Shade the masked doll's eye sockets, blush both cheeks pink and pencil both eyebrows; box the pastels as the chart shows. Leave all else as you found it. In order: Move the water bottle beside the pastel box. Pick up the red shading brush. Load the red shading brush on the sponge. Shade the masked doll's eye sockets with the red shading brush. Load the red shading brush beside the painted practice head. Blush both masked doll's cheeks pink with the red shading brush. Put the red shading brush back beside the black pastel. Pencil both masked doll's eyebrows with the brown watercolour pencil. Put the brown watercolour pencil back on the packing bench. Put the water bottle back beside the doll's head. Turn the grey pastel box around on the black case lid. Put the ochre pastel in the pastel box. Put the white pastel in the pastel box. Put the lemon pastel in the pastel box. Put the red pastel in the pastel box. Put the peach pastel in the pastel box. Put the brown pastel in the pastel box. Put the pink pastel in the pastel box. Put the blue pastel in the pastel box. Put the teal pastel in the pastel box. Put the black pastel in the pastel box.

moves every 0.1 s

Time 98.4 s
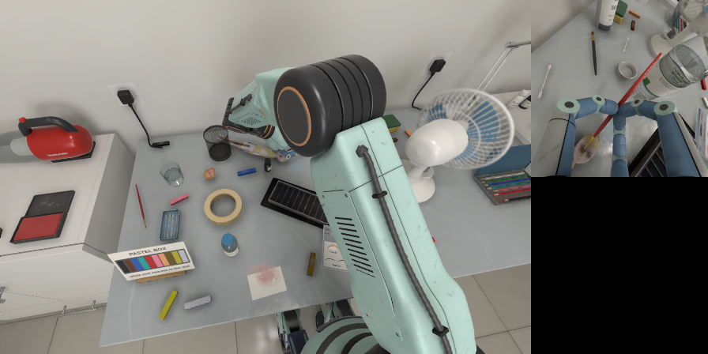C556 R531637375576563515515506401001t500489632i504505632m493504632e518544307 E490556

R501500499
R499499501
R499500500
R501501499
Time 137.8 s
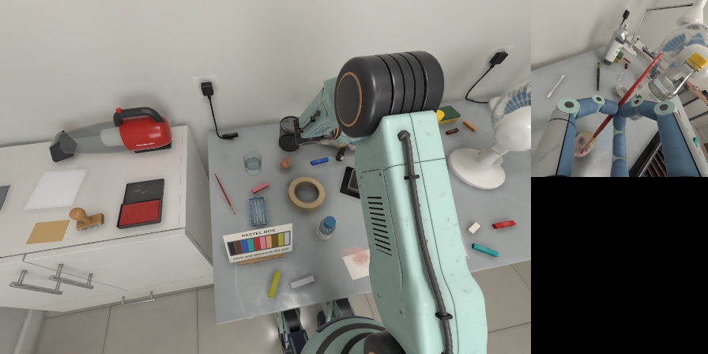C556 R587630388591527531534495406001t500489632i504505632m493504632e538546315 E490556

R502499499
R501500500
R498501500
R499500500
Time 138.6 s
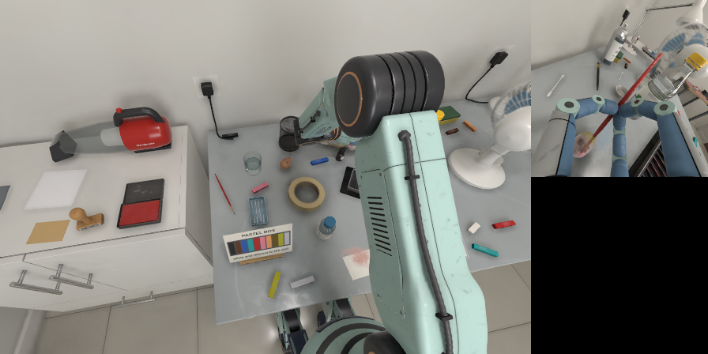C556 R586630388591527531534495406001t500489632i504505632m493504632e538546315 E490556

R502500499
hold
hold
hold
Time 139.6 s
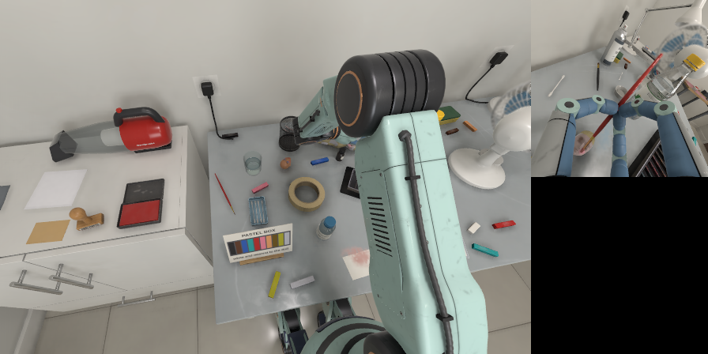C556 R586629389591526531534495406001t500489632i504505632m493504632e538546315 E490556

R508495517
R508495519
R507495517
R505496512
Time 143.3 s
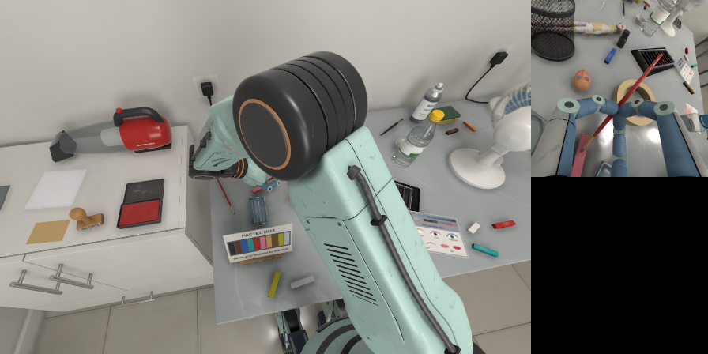C556 R513639348578557527533500405001t500489632i504505632m493504632e508537295 E490556

R500511496
R502508499
hold
R500500500
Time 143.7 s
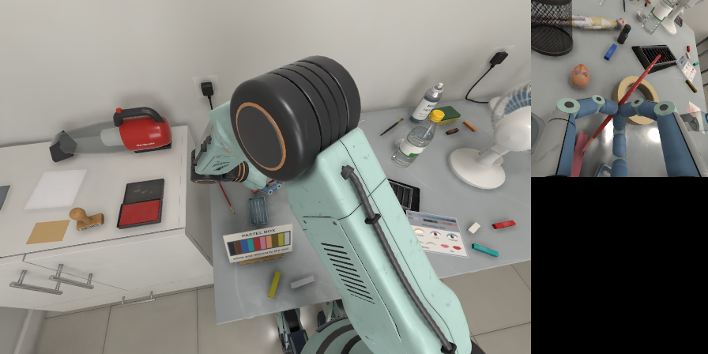C556 R513641348578557527532500405001t500489632i504505632m493504632e507539296 E490556

R497500498
R498500499
R501500501
hold
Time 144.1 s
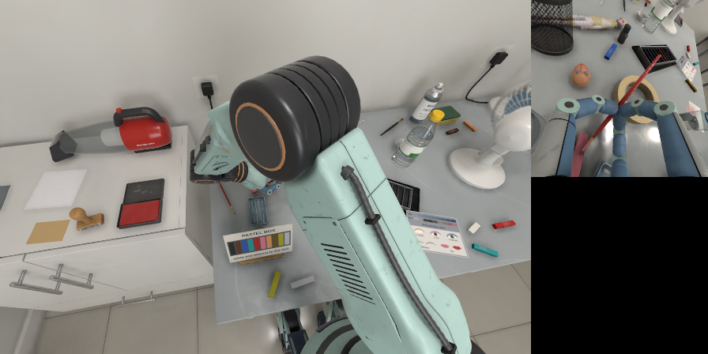C556 R513641348578557527532500405001t500489632i504505632m493504632e507539296 E490556

hold
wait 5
R500499500
R500489500
R502476502
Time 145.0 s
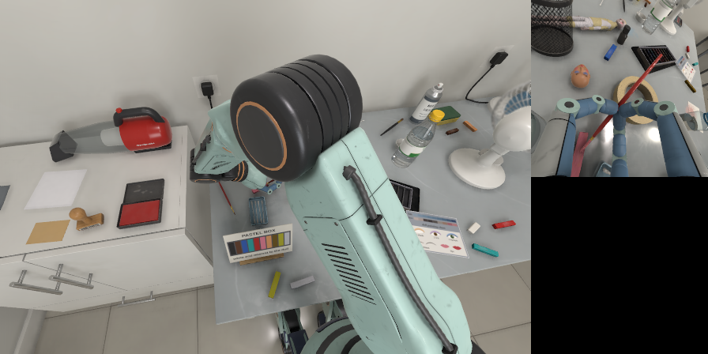C556 R513639348578557527532500405001t500489632i504505632m493504632e507537295 E490556

R508463508500501499500
R515459516499502499500
R528473526498504498500
R540488536498505497500
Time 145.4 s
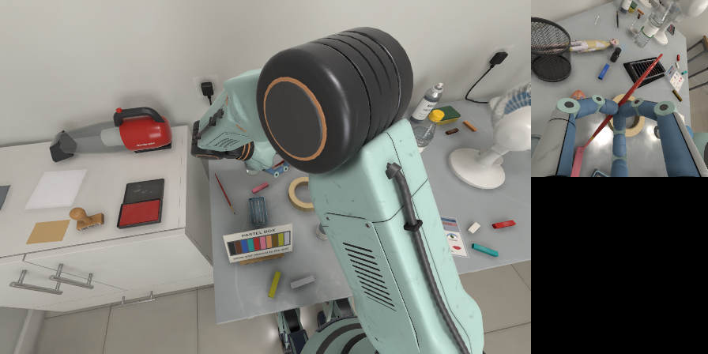C556 R520625354579557524530499404001t500489632i504505632m493504632e515531294 E490556

R547498540498506497500
R548500539498505497500
R548500537498505497500
R550501535498505497500
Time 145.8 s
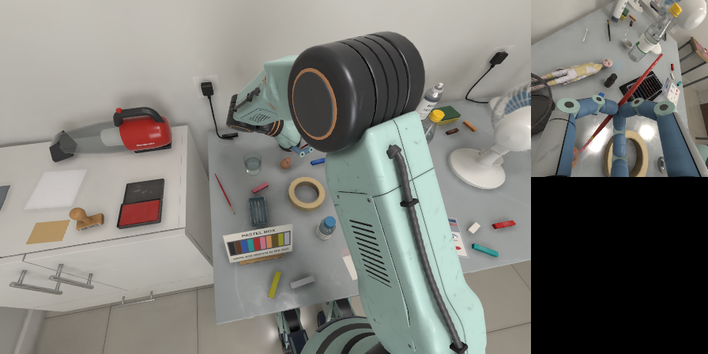C556 R541624371583554514521494402001t500489632i504505632m493504632e522536303 E490556

R553501533498505498500
R555501530498505498500
R555501526499504497500
R556501524499504497500
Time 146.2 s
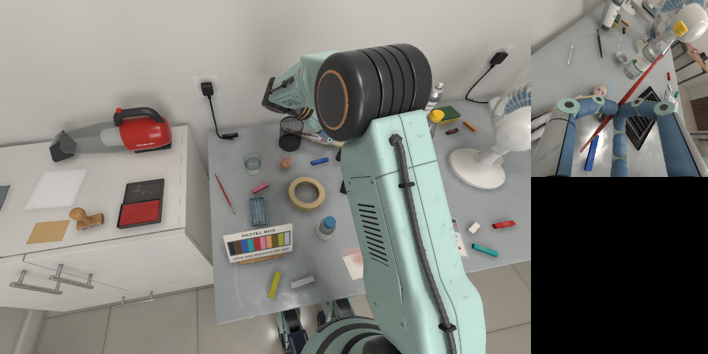C556 R565624383586551506512490401001t500489632i504505632m493504632e532543311 E490556

R556500522498504498500
R557501521498504497500
R552507518499504497500
R543513515499503498500
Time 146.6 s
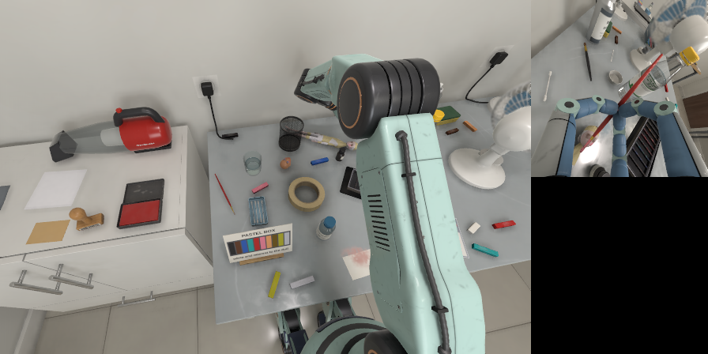C556 R589625392587548498505487401001t500489632i504505632m493504632e542551319 E490556

R529515510499502499500
R517515505500501499500
R506509502
R502504500
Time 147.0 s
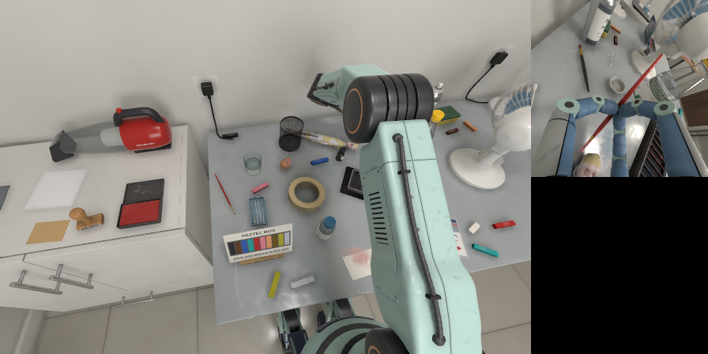C556 R598631394588547495502486401001t500489632i504505632m493504632e546558322 E490556

hold
hold
hold
hold
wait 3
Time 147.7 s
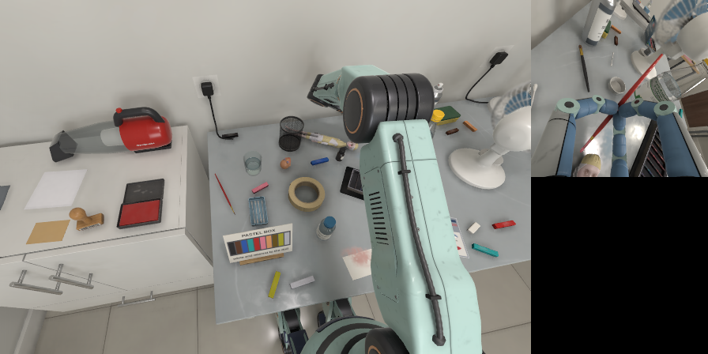C556 R598631394588547496503486401001t500489632i504505632m493504632e546558322 E490556

R494501497
R489502494
R487502493
R486502493
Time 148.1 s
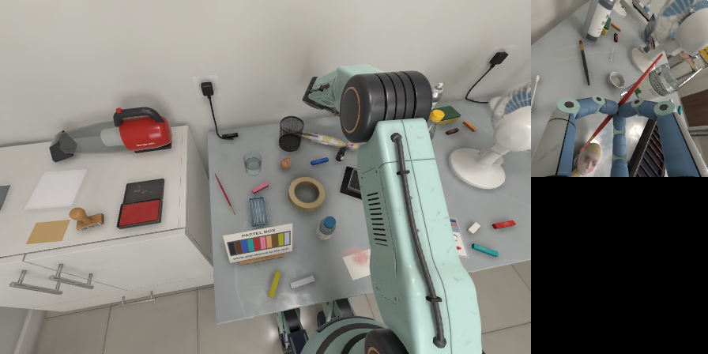C556 R593632392588547496503486401001t500489632i504505632m493504632e544556321 E490556

R487502494
R490502495
R494502497
R498503498
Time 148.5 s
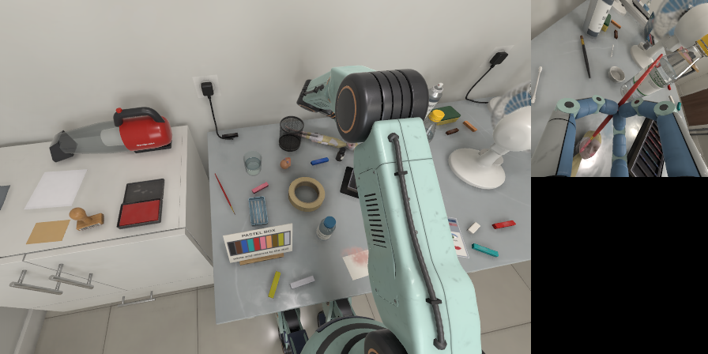C556 R589632390588547496503486401001t500489632i504505632m493504632e542555321 E490556

R501503498
R503502497
R504500497
R503499498
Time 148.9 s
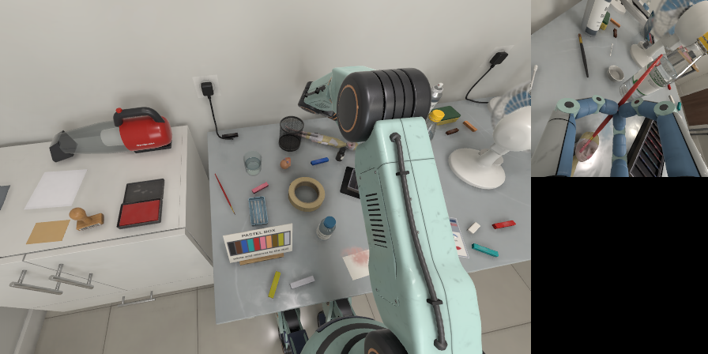C556 R591633389588547496503486401001t500489632i504505632m493504632e542555321 E490556

hold
hold
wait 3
R501501500
hold
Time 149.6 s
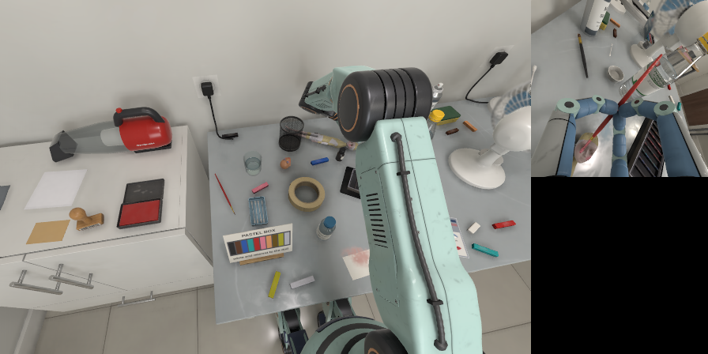C556 R591633389588547496503486401001t500489632i504505632m493504632e542554320 E490556

R500499501
R499497502
R497500502
R495503502
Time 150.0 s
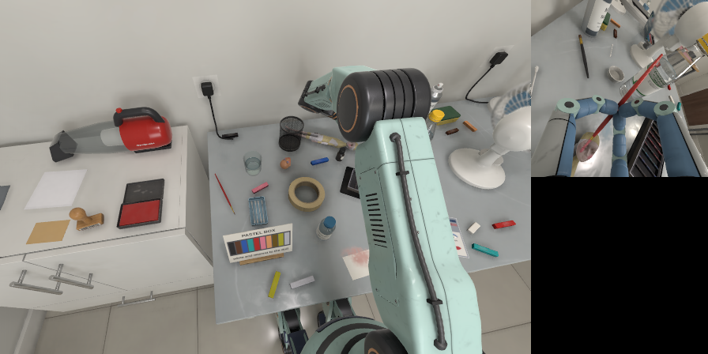C556 R590633390588547496503486401001t500489632i504505632m493504632e542555321 E490556

R498503500
R502501498
R503500497
R503499499
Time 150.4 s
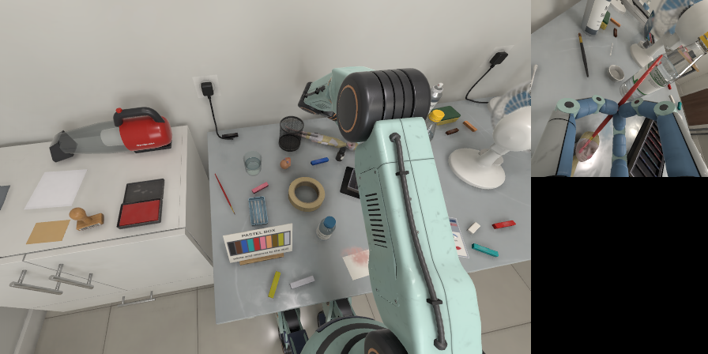C556 R590634389588547496503486401001t500489632i504505632m493504632e542555321 E490556

hold
R501500500
hold
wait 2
R500500499
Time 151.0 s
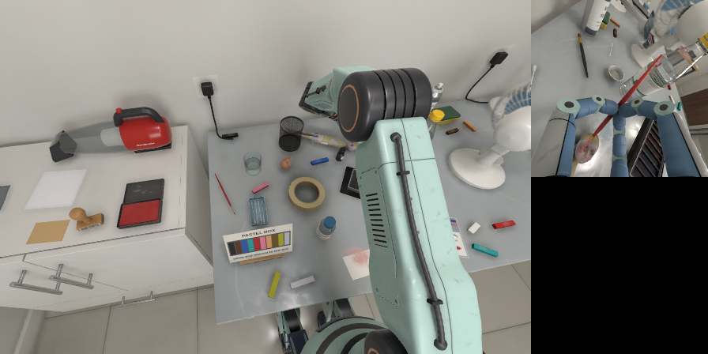C556 R591633389588547496503486401001t500489632i504505632m493504632e542555321 E490556

R501499498
R500498500
R499498501
R500499501
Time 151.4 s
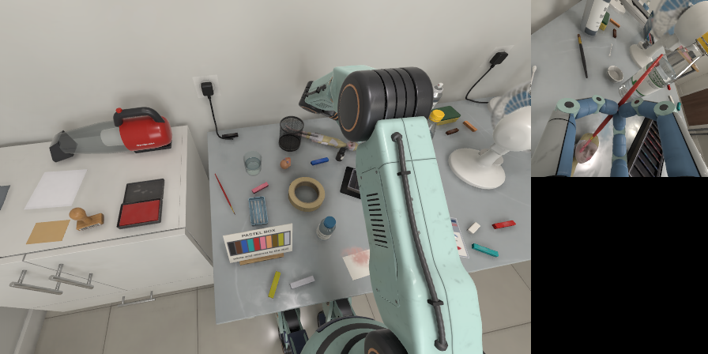C556 R591633389588547496503486401001t500489632i504505632m493504632e542554320 E490556

R501500500
R500502500
R498504501
R499502501
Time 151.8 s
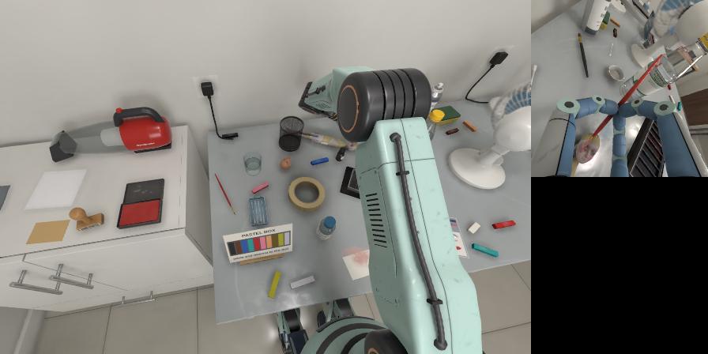C556 R591634389588547496503486401001t500489632i504505632m493504632e542555321 E490556

R502500500
R502500500
R499501500
R499500500
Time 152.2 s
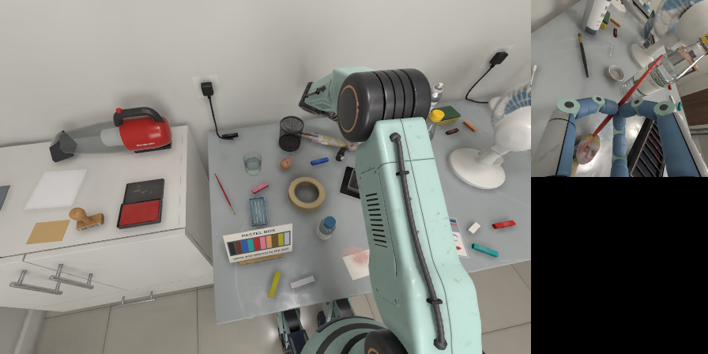C556 R591634389588547496503486401001t500489632i504505632m493504632e542555321 E490556

R501499500
R500499500
R498500500
R499500499
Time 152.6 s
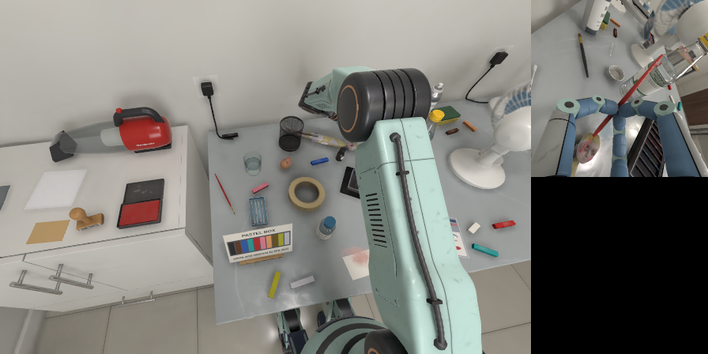C556 R591633389588547496503486401001t500489632i504505632m493504632e542555321 E490556

R502499498
R501499498
R498500499
R499500499
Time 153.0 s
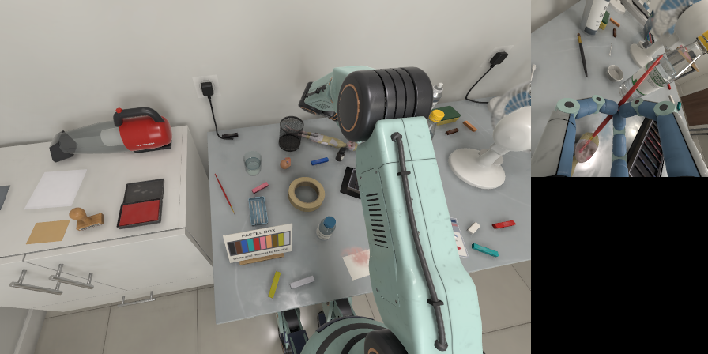C556 R591633389588547496503486401001t500489632i504505632m493504632e542554320 E490556

R502500499
R501500500
R498500500
R499500500
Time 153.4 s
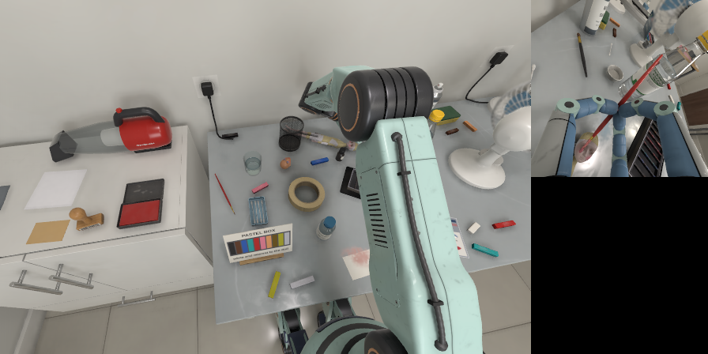C556 R591633388588547496503486401001t500489632i504505632m493504632e542554320 E490556

R502500499
R501500499
R498500500
R499500500
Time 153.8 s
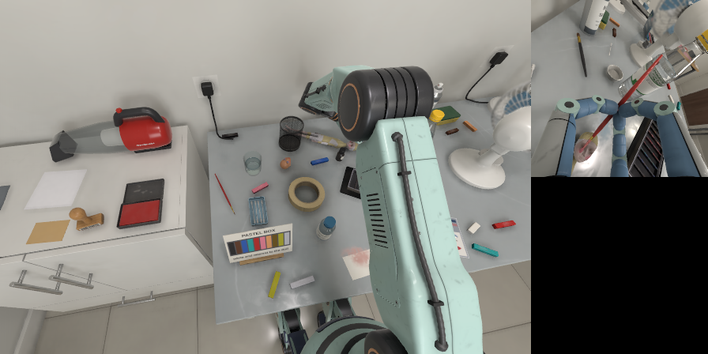C556 R591633388588547496503486401001t500489632i504505632m493504632e542554320 E490556

R502500500
R501500501
R498500501
R499500500
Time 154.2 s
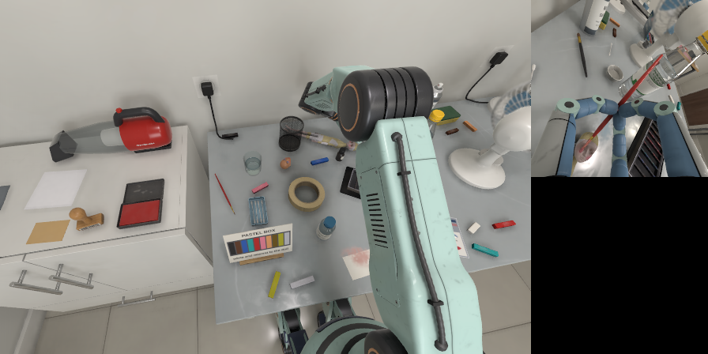C556 R591633388588547496503486401001t500489632i504505632m493504632e542554320 E490556

R502500500
R501501500
R498501501
R499501501
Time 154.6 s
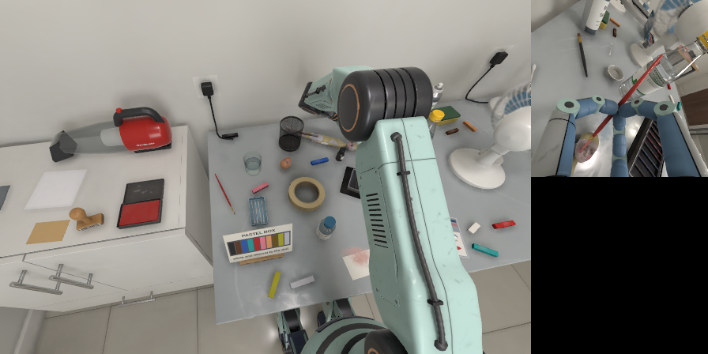C556 R591633389588547496503486401001t500489632i504505632m493504632e542554320 E490556

R502500501
hold
hold
hold
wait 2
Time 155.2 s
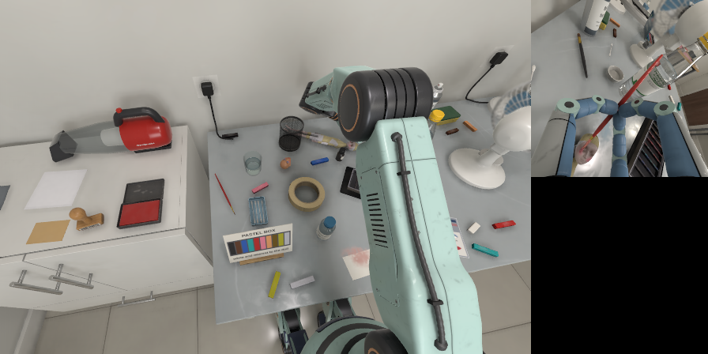C556 R591633389588547496503486401001t500489632i504505632m493504632e543554320 E490556

R498501500
R497501500
R499500500
R502499500
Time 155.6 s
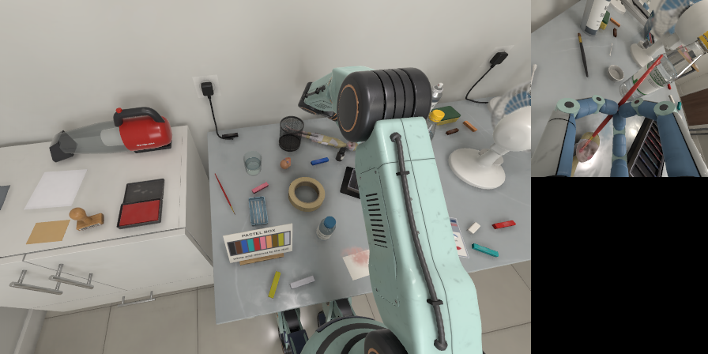C556 R591633389588547496503486401001t500489632i504505632m493504632e542554320 E490556

R501500500
R499501501
R499500500
R501499499
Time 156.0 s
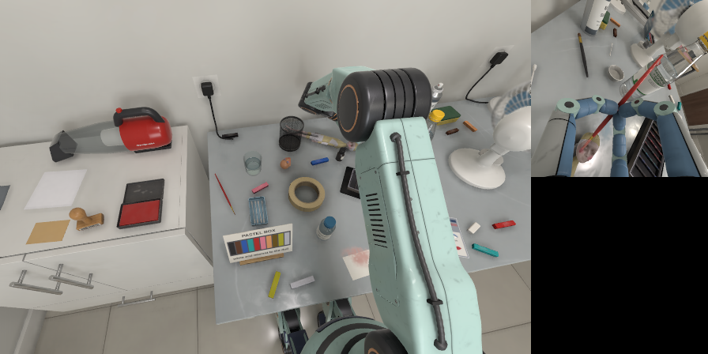C556 R591633389588547496503486401001t500489632i504505632m493504632e542555320 E490556

R500500499
R498501500
R499500500
R502499499
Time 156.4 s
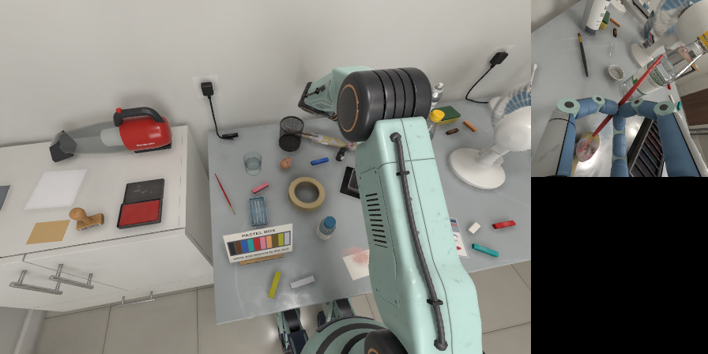C556 R591633389588547496503486401001t500489632i504505632m493504632e542554320 E490556

R501499498
R498500499
R499500499
R502500499
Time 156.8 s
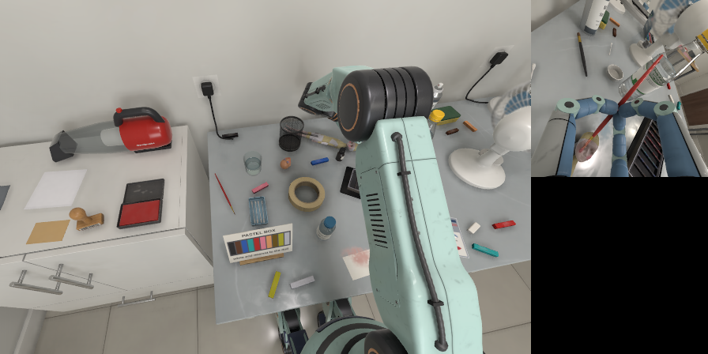C556 R591633388588547496503486401001t500489632i504505632m493504632e542554320 E490556

R501499500
R498500500
R499500500
R502500499
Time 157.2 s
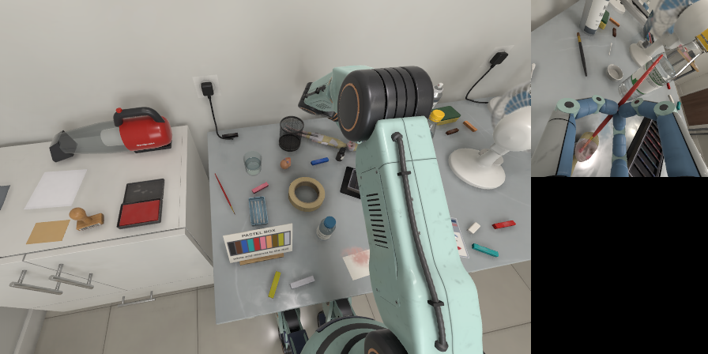C556 R591633388588547496503486401001t500489632i504505632m493504632e542554320 E490556

R501500500
R498500501
R499500500
R502500499
